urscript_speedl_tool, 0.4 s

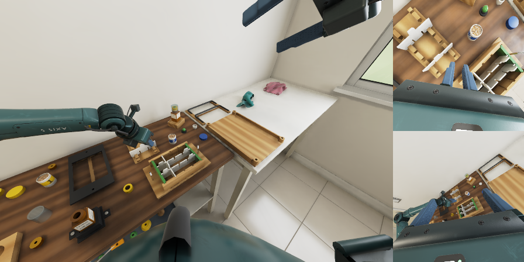R 136 22 306, -57 52 64, 82 40 41, 110. L -202 396 381, 15 90 41, 94 -1 -33, 19. Base. Camera 500, 0 66 76, 100 0 0

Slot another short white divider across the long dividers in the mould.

speedl(in_tool([0.000, 0.000, 0.000, 0.00, 0.00, 0.00]), a=5) # right
rq_move(0) # right
speedl(in_tool([0.018, -0.073, 0.009, -0.32, 0.00, 0.64]), a=5) # left
rq_move(211) # left
set_base([0.000, 0.000, 0.000])
